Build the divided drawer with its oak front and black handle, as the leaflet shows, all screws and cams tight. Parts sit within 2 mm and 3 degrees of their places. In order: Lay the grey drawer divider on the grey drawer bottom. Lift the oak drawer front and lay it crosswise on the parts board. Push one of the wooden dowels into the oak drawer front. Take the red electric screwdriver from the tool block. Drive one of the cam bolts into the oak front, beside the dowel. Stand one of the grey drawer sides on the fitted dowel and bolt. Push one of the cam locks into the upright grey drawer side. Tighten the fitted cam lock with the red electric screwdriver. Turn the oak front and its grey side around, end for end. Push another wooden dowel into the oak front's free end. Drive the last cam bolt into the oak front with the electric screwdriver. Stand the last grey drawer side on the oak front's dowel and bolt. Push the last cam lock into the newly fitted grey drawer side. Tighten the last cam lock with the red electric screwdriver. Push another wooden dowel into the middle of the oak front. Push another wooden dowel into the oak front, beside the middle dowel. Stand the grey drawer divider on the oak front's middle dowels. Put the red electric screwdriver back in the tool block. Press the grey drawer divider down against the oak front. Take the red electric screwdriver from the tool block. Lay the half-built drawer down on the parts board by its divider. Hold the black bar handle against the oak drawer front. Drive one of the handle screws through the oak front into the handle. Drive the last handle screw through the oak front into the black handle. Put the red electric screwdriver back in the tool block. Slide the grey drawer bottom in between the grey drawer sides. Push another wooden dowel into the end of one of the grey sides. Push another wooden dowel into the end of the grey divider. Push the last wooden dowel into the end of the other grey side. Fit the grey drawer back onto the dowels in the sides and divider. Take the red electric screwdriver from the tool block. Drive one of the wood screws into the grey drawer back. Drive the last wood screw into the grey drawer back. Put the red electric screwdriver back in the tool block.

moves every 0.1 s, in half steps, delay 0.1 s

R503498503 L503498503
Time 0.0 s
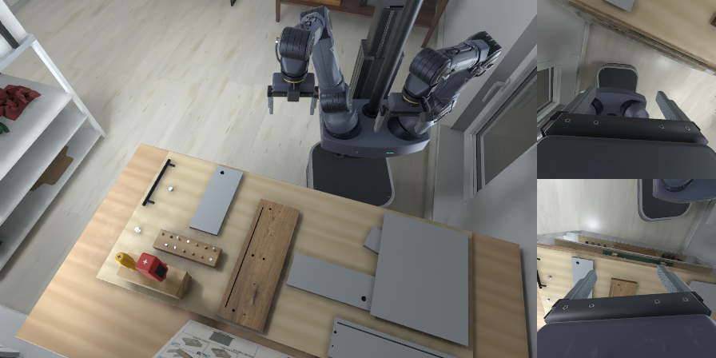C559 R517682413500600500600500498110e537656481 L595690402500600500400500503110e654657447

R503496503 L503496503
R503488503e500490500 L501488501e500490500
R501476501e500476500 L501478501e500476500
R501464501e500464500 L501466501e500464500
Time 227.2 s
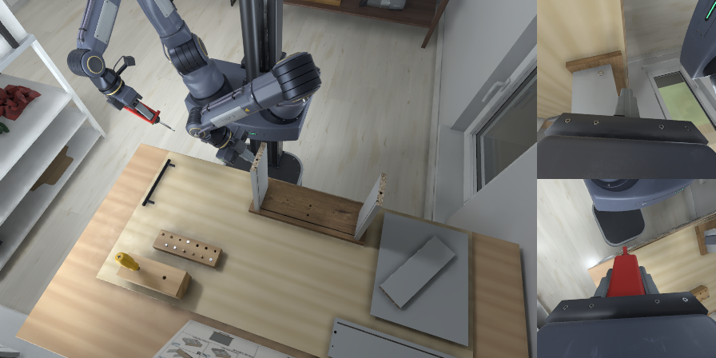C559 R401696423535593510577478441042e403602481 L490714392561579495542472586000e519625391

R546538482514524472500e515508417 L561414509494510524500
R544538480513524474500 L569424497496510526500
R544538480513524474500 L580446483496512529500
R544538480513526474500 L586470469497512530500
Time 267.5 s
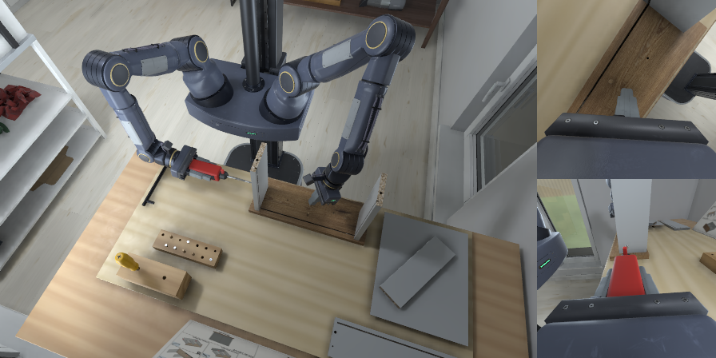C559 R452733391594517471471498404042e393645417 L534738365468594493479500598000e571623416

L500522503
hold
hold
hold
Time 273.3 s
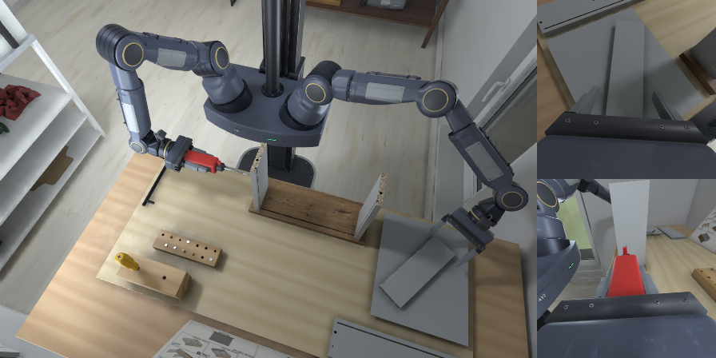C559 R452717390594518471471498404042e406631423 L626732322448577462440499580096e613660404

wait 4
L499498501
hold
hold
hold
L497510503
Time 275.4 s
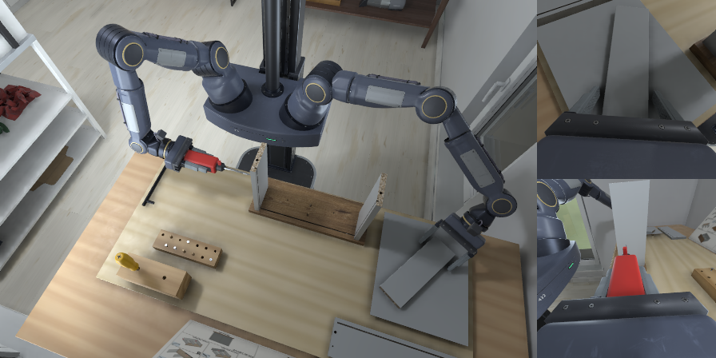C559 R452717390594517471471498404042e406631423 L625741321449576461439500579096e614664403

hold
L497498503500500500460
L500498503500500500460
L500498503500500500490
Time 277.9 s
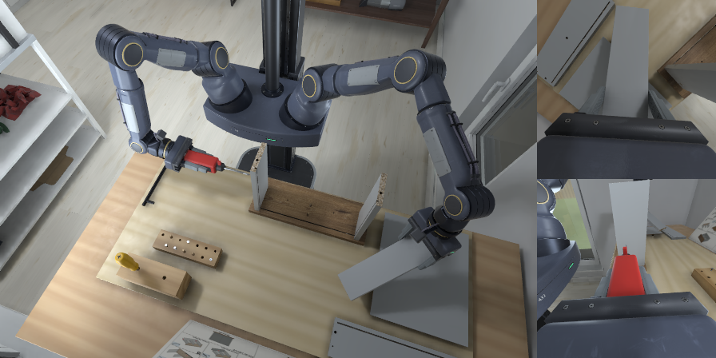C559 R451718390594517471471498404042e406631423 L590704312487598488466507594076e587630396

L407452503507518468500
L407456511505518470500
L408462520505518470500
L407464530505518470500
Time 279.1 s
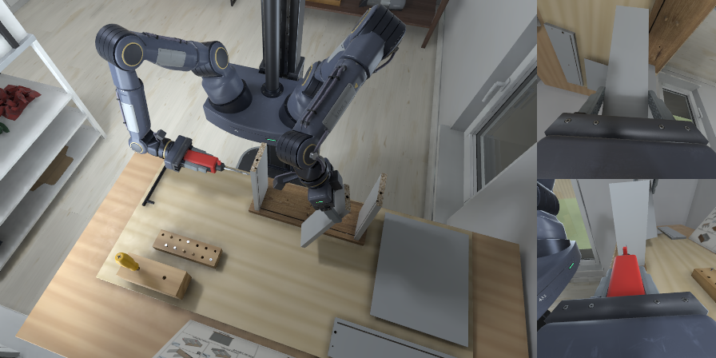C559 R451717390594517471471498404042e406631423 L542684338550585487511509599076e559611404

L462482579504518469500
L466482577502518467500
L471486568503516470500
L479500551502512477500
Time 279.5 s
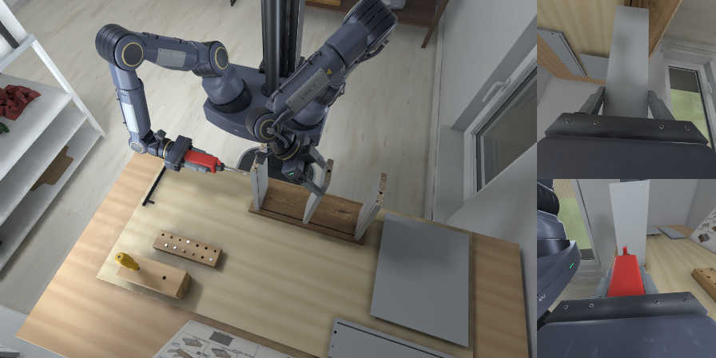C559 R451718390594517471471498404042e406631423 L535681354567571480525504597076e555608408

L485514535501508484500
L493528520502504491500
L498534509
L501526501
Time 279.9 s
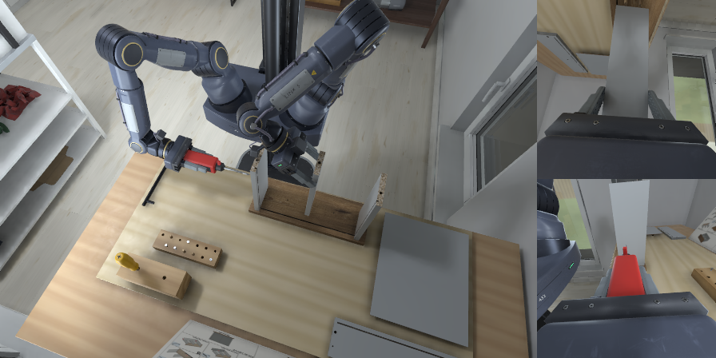C559 R451718390594517471471498404042e406631423 L533685360573565477531500595076e551608407

L501510501
hold
hold
hold
hold
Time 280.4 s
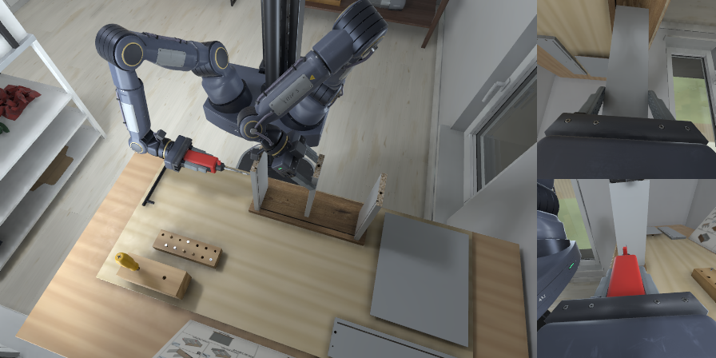C559 R451718390594517471471498404042e406631423 L533687360573565477531500595076e550609405

hold
L503498503
hold
hold
L501498501
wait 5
L500500503499502499500
L500502503
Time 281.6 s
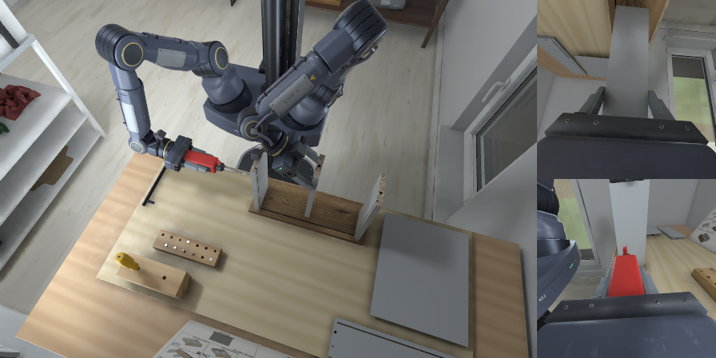C559 R451718390594517471471498404042e406631423 L533687360573565477531500595076e550609406

L500500503499500499500
hold
L500498503
hold
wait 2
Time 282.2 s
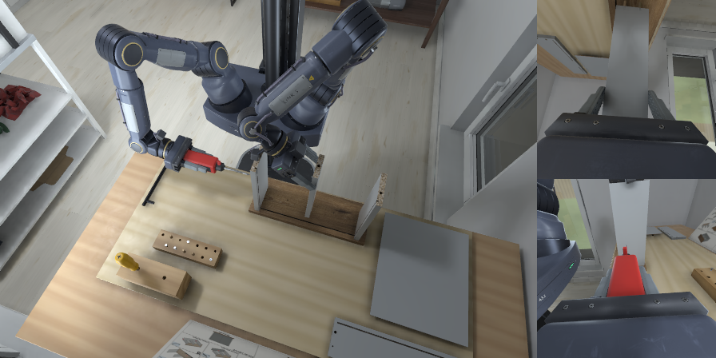C559 R451718390594517471471498404042e406631423 L533688360573564476531500595076e549609405

L500500503
L500506503
L501510501
L501512501
L501512501
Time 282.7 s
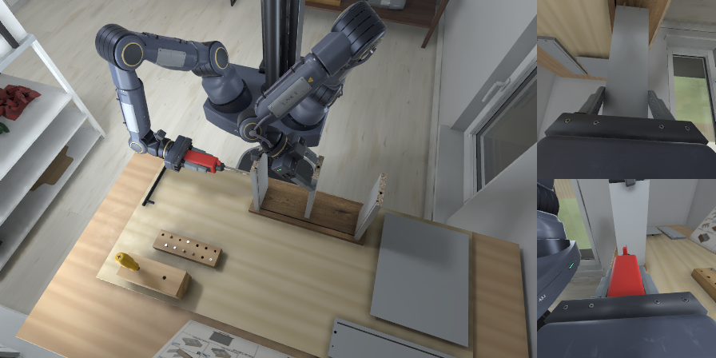C559 R451718390594517471471498404042e406631423 L533689360573564476531500595076e549609405

hold
hold
hold
L501510501e502506489
L501516501
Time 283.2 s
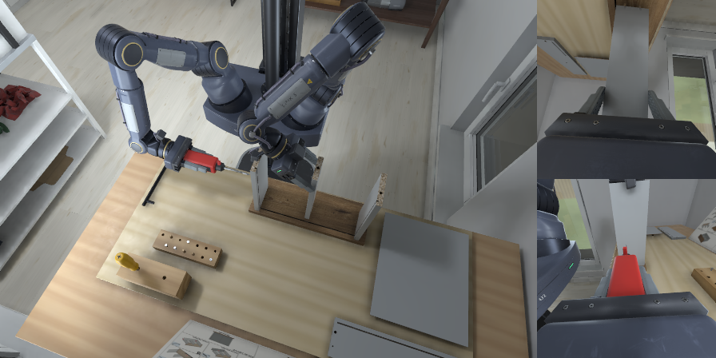C559 R451718390594517471471498404042e406631423 L533690360573564476531500595076e548610404

L501520501
L503522503
L503522503
hold
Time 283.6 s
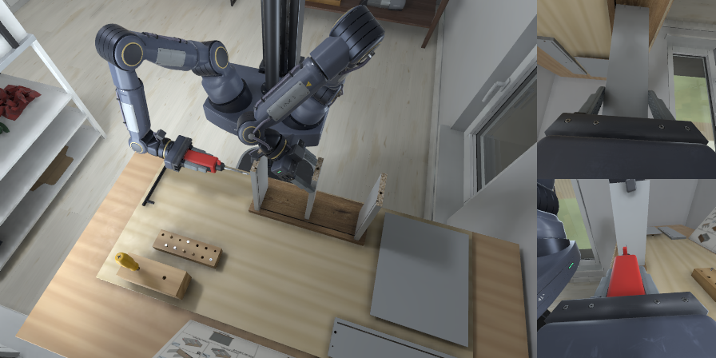C559 R451718390594517471471498404042e406632423 L533691360574563476531500595076e548610402

hold
hold
L500510503
L500504503
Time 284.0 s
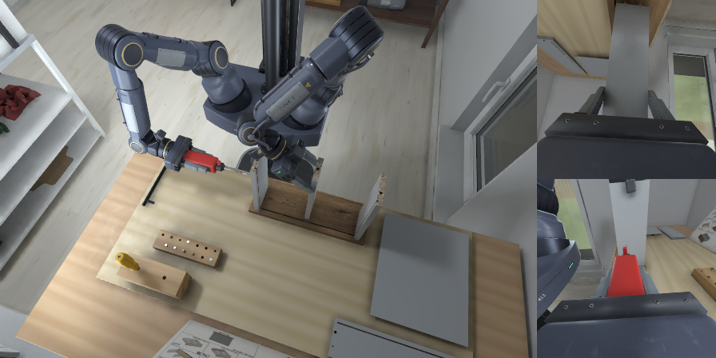C559 R451718390594517471471498404042e406632423 L533691360574562476531500595076e548611402

L500502503
hold
hold
hold
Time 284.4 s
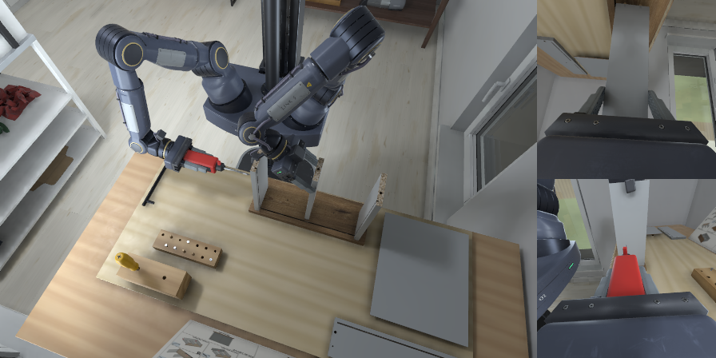C559 R451717390594517471471498404042e406631423 L533691360574563476531500595076e548611402

hold
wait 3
L499502504502500504520
L499504504
hold
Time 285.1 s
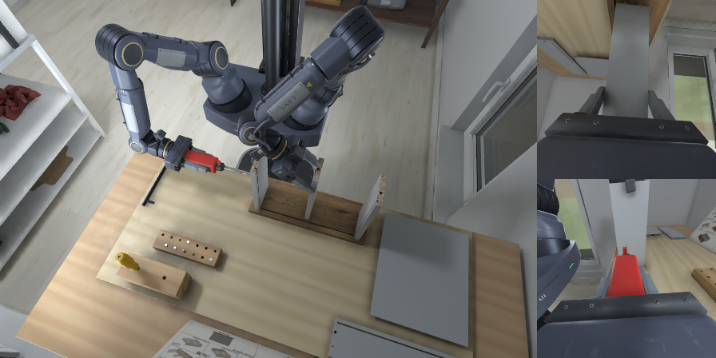C559 R451717390594517471471498404042e406631423 L533691360574563476531500595076e548610402

hold
hold
hold
L501498501
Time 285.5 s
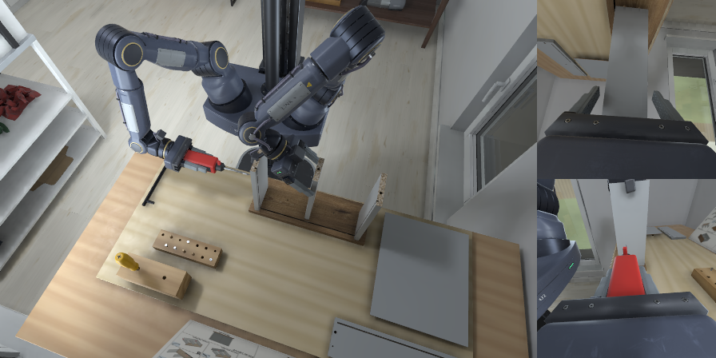C559 R451718390594517471471498404042e406631423 L533692360573564476531500595096e548610402

hold
hold
L500498503
L493494505
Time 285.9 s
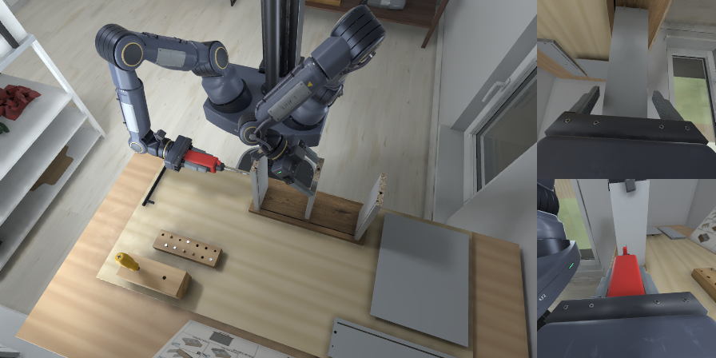C559 R451717390594517471471498404042e406631423 L533692360573564476531500595096e549610403

L485486508
L471474512
L462464512499500501460
L465464509501498511460
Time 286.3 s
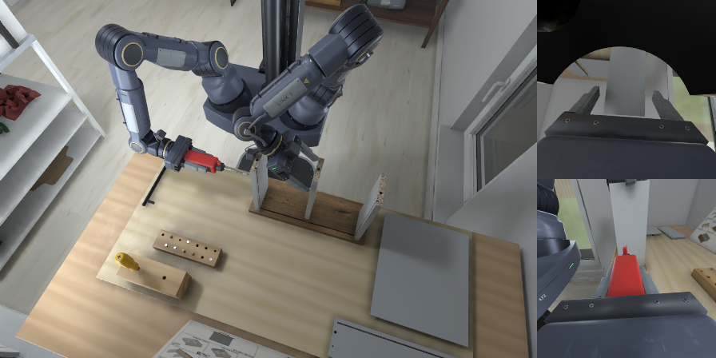C559 R451717390594517471471498404042e406631423 L528688362573564476531500595096e547610403

L475468504504494522460
L489472498505490531500
L497474495503488535500
L502472494505488537460
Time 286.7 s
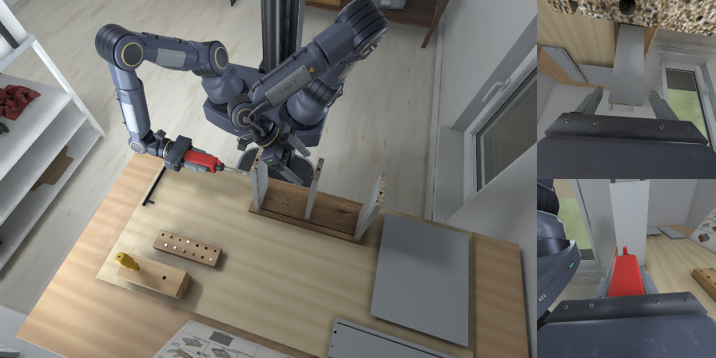C559 R451717390594517471471498404042e406631423 L523682362562576482526502597077e550608407

L508472494506490538460
L512474495505490537460
L517476499505488537460
L521478500505488539460
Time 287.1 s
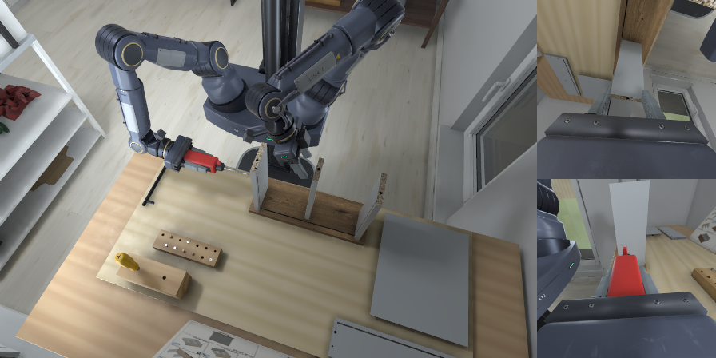C559 R451717390594517471471498404042e406631423 L525676361541591490517503598053e559606414

L526484501506488538460
L528486501505488537469
L527490503505488537500
L524496503505490534500
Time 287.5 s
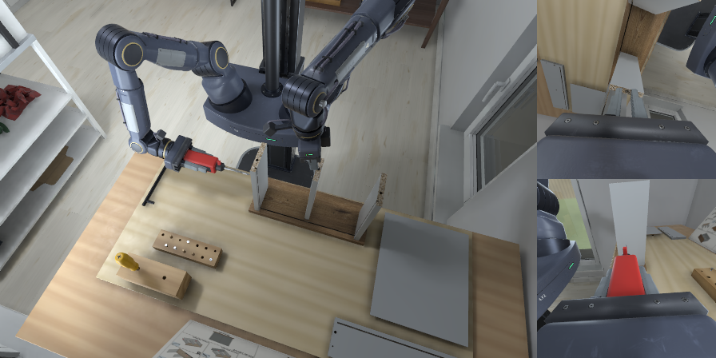C559 R451717390594517471471498404042e406631423 L530673360516599497508502600016e567605423

L517506502503492527500
L510522501502494515500
L503536503
L500528503
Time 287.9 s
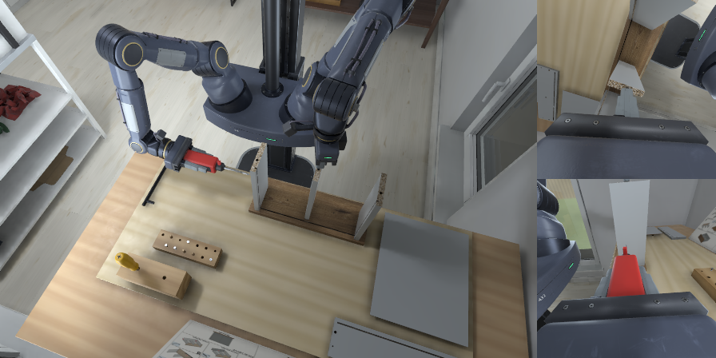C559 R451717390594517471471498404042e406631423 L533676360500600500503500600000e570604429

hold
hold
hold
L500506503
L500514503
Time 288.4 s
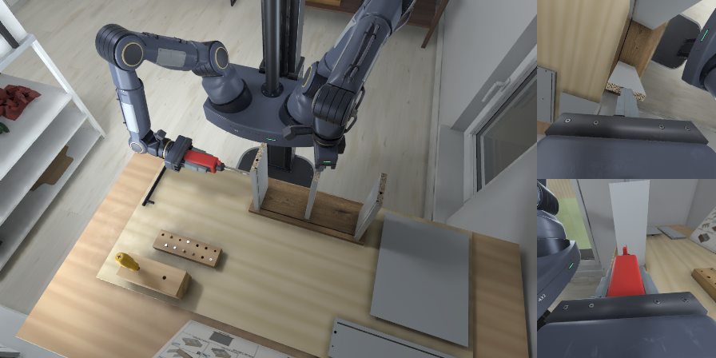C559 R451717390594517471471498404042e406631423 L533678360500600500502500600000e569604428

L501518501
L503526503
L503534503
L503540503
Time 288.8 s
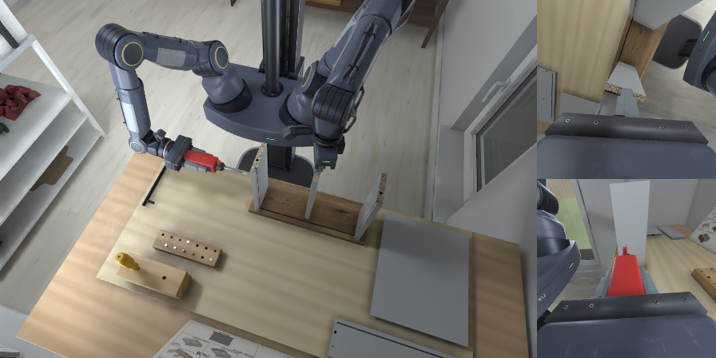C559 R451717390594517471471498404042e406631423 L533679360500600499502501600000e569604428

L503540503
hold
hold
R501498499 L501500499500500500510
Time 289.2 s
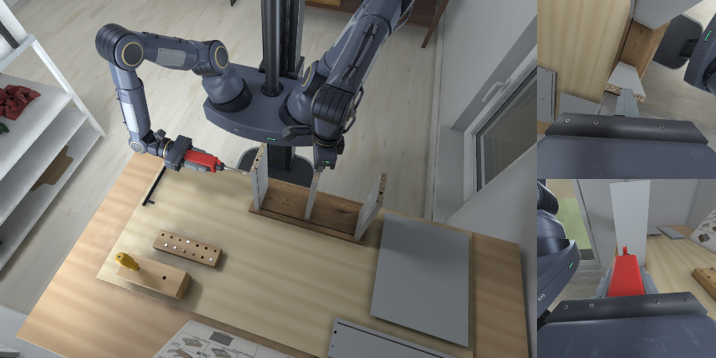C559 R451718390594517471471498404042e406632422 L533680360500600499502501600000e569604428

L501500499500500500505
hold
hold
hold
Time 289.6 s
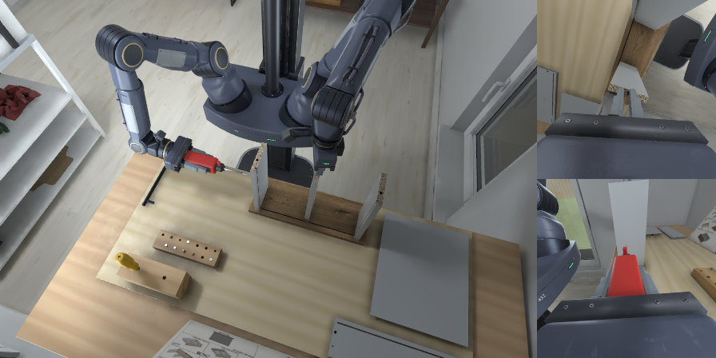C559 R451718389594517471471498404042e406632423 L533680360500600499502501600009e569605428

L503508503
L501516501
L501524501
L501530501
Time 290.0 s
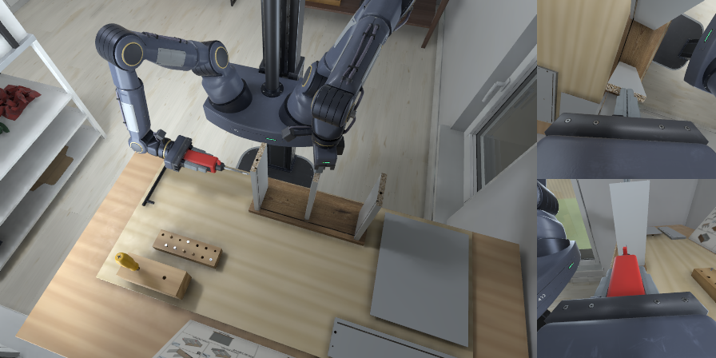C559 R451717390594517471471498404042e406631423 L533680360500600499502501600000e569604428

L501538501
L503544503
L503546503
L501500499500500500500
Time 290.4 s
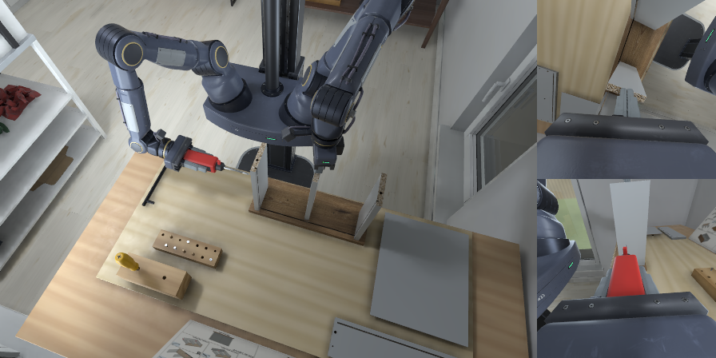C559 R451718390594517471471498404042e406632422 L533680360500600498502502600000e569604428

hold
L501500499
hold
hold
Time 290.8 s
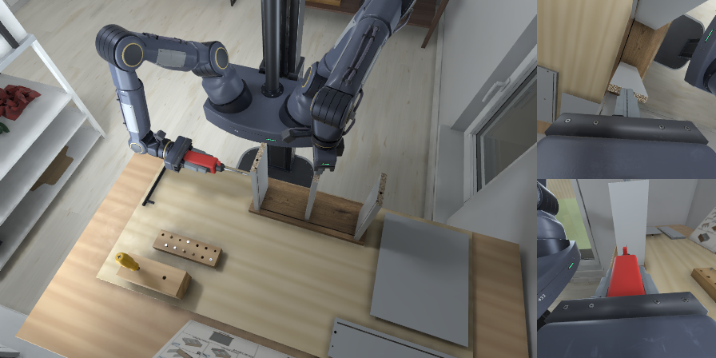C559 R451718389594517471471498404042e406632423 L532680359500600498502502600000e569605428

L502508504
L502514504
L502522504
L502530504
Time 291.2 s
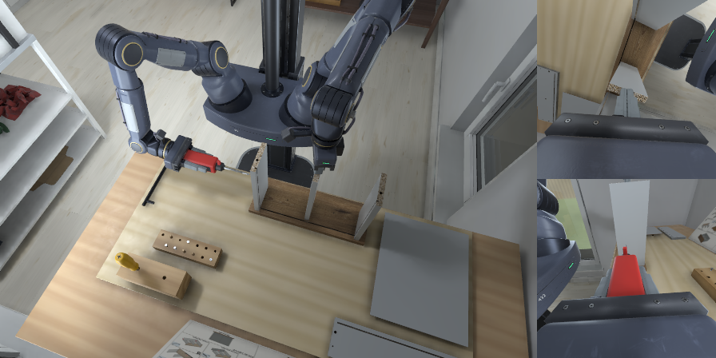C559 R451717390594517471471498404042e406631423 L532680360500600497502503600000e569604428

L503536503
L503542503
L503544503
hold
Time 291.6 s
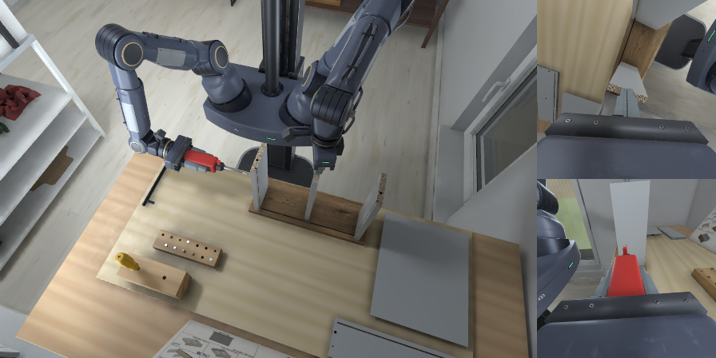C559 R451718390594517471471498404042e406632422 L532680360500600497502503600000e569604428

L503500497500500500500
hold
hold
hold
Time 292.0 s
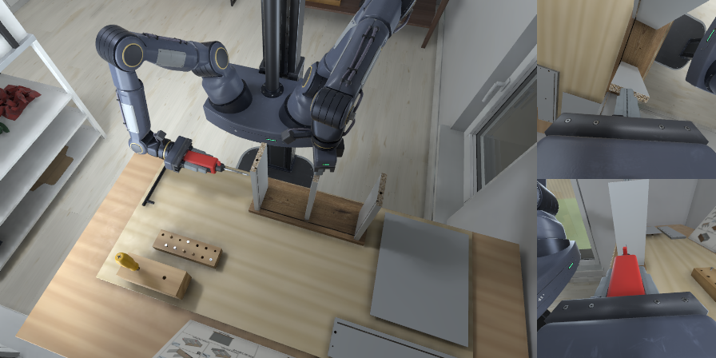C559 R451718389594517471471498404042e406632423 L533680359500600498502502600000e569605427

hold
L502508504
L502514504
L502522504
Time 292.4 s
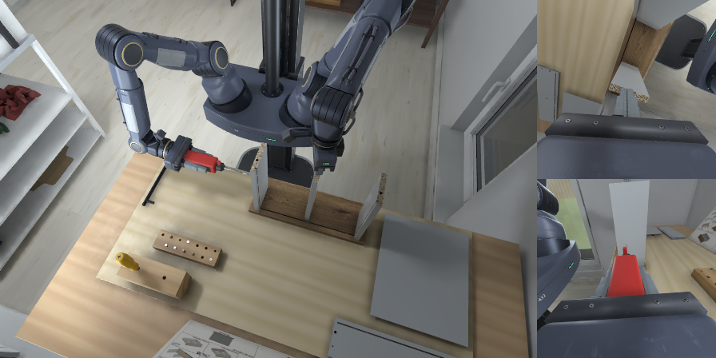C559 R451717390594517471471498404042e406631423 L533680359500600497502503600000e569604428

L502530504
L502536504
L502542504
hold
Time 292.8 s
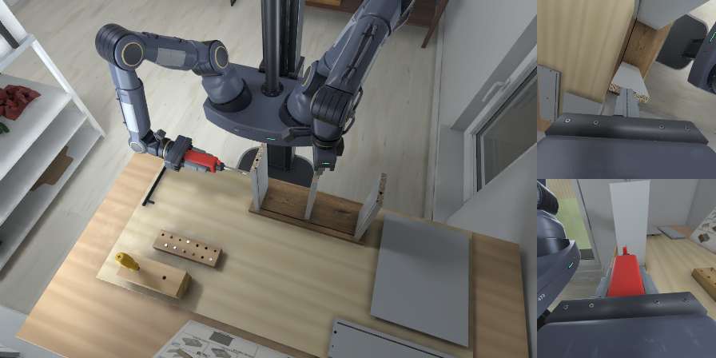C559 R451718390594517471471498404042e406632422 L532680359500600496502504600000e569604428

hold
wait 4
L503544503
hold
L501500499500500500500
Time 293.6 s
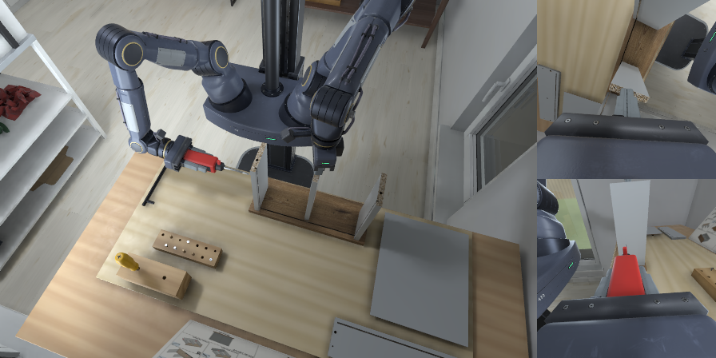C559 R451718390594517471471498404042e406632422 L532680359500600496502504600000e569604427

hold
hold
L502500504
hold
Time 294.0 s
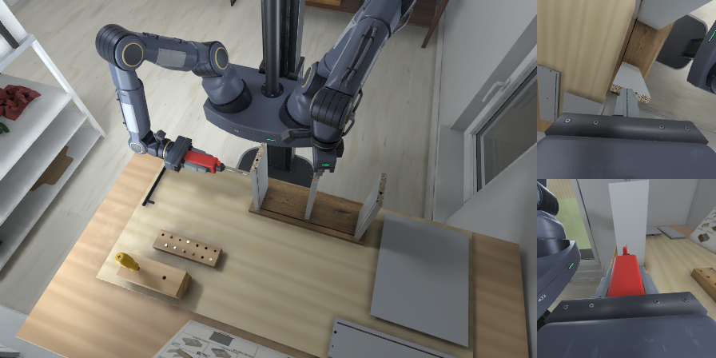C559 R451718389594517471471498404042e406632423 L532680358500600497502503600000e569605427

hold
L502506504
L502514504
L502520504
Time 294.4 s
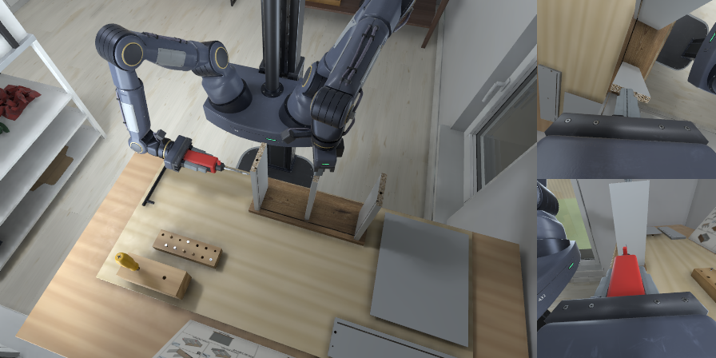C559 R451717390594517471471498404042e406631423 L532680358500600496502504600000e569604428

L502528504
L503534503
L503540503
hold
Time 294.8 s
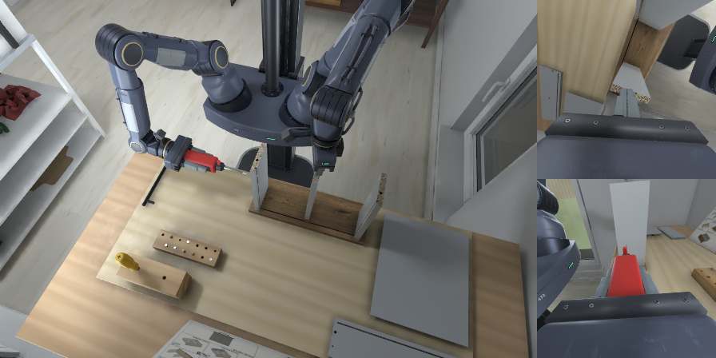C559 R451718390594517471471498404042e406632422 L532680358500600495502505600000e569604428

R501500499
L503500497500500500500
hold
L501500499
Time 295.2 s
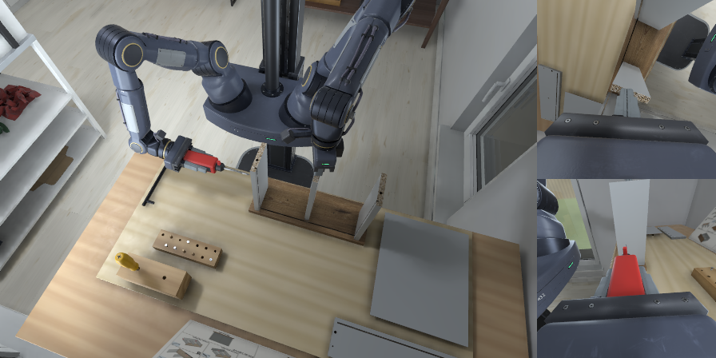C559 R451718390594517471471498404042e406632422 L532680358500600496502504600000e569605427

R502494504
hold
hold
L502508504
L502514504
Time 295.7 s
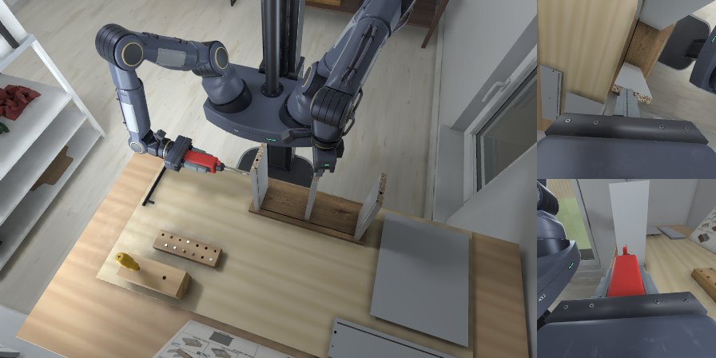C559 R451717390594517471471498404042e406631423 L532680357500600495502505600000e569604428

L502522504
L502528504
L502534504
L502538504
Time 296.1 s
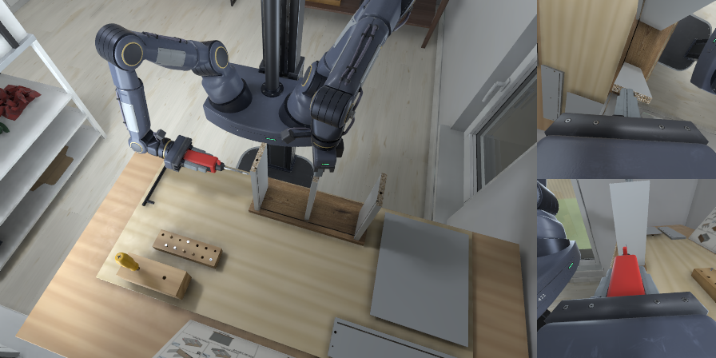C559 R451717390594517471471498404042e406632423 L532680358500600494502506600000e569604428

hold
L503540503
hold
L503500500500500500500
hold
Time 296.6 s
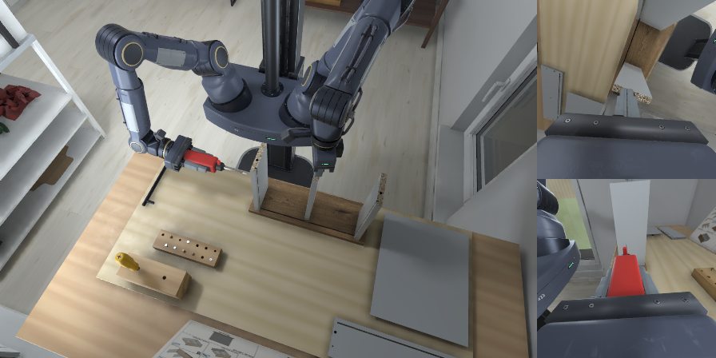C559 R451718390594517471471498404042e406632422 L532680358500600494502505600000e569604427

hold
hold
hold
L500508503
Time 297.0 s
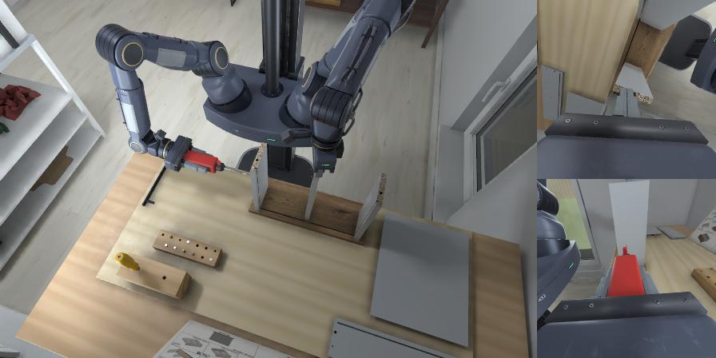C559 R451717390594517471471498404042e406632423 L532680357500600494502506600000e569605428

L500514503
R501500501 L501522501
L501528501
L503532503
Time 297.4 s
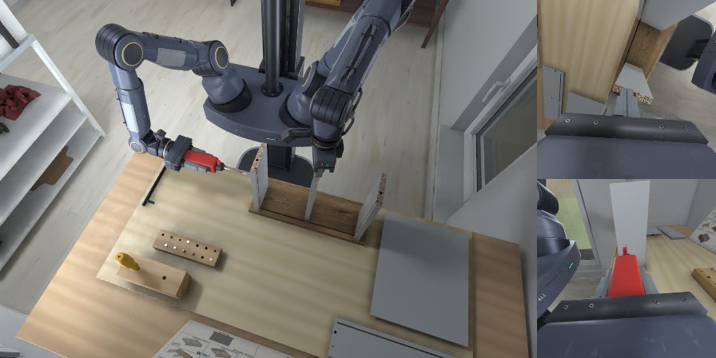C559 R451718390594517471471498404042e406632423 L532680357500600493502507600000e569604428

L503536503
hold
hold
L501500499500500500500
hold
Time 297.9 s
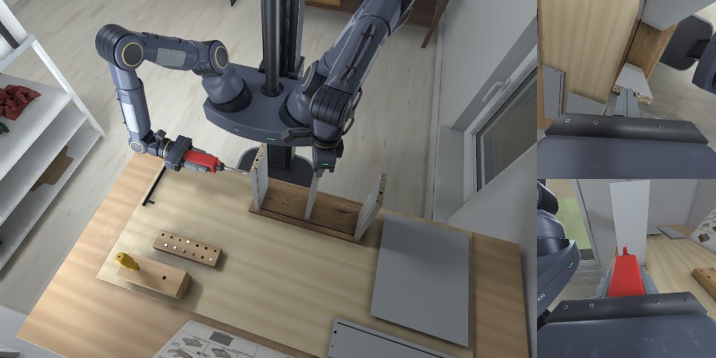C559 R451718390594517471471498404042e406632422 L532680357500600493502507600000e569604427

L501500499
hold
hold
L502508504
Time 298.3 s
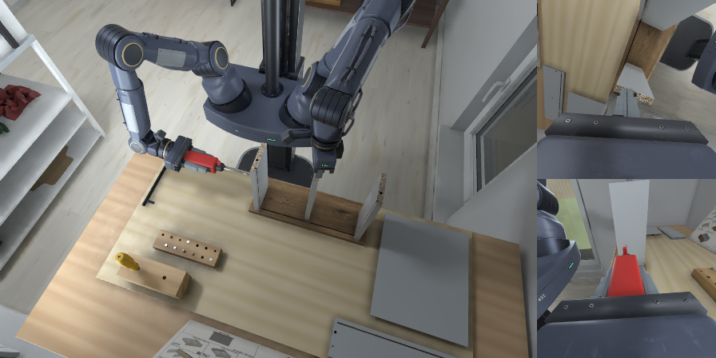C559 R451718390594517471471498404042e406632423 L532680357500600493503507600000e569605428

L502514504
L503520503
L503528503
L503532503
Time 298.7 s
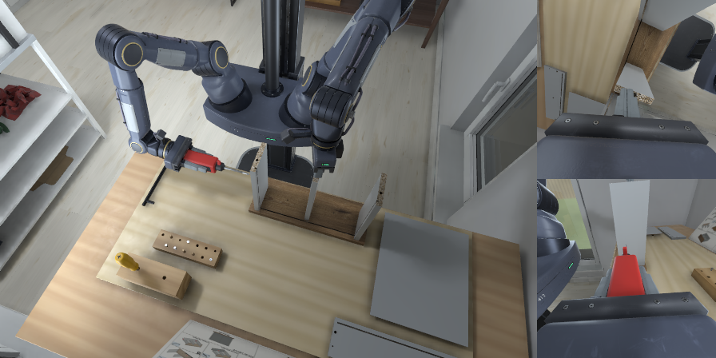C559 R451718390594517471471498404042e406632423 L532680357500600492503508600000e569604428

L503534503
hold
hold
L503536503
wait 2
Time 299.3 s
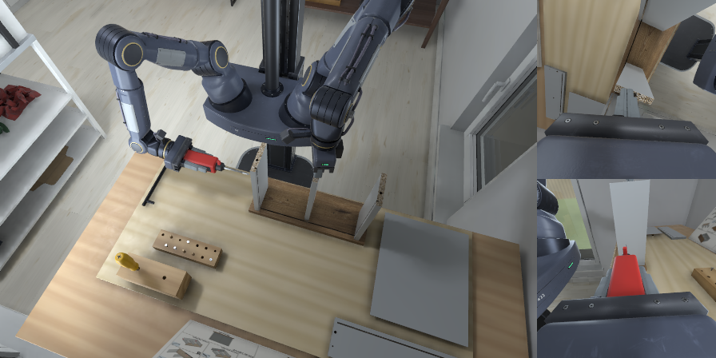C559 R451718390594517471471498404042e406632422 L532680357500600492503508600000e569604427

hold
hold
L503524503
L503512505500500500500
L502500504
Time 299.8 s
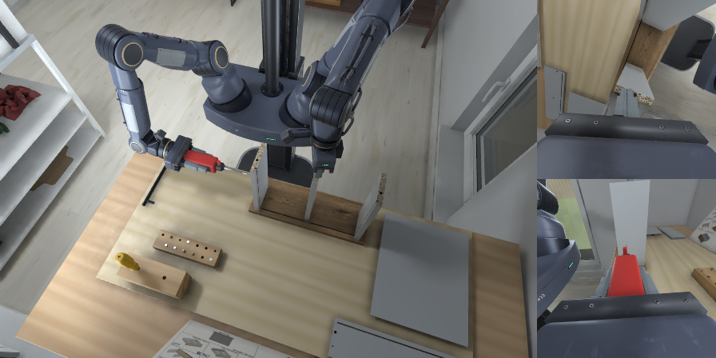C559 R451718390594517471471498404042e406632422 L532681357500600493503507600000e569604427

L502486504
L502468504
L502458504497500500500
L500470503
